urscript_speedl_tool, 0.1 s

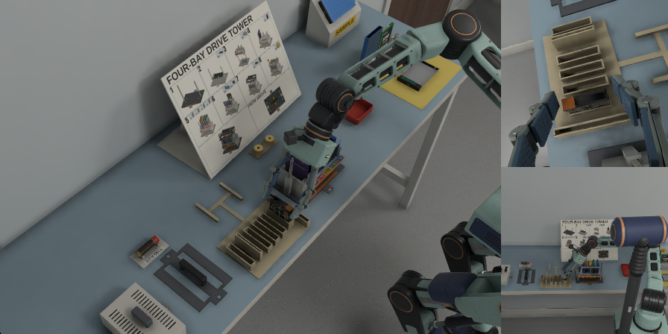R 122 1131 851, -37 81 -45, -76 0 65, 76. Base. Camera 1212, 3 76 64, 100 -4 0

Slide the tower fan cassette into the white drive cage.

speedl(in_tool([0.000, 0.000, 0.000, 0.00, 0.00, 0.00]), a=5)
rq_move(189)
set_base([0.000, 0.000, 0.00])
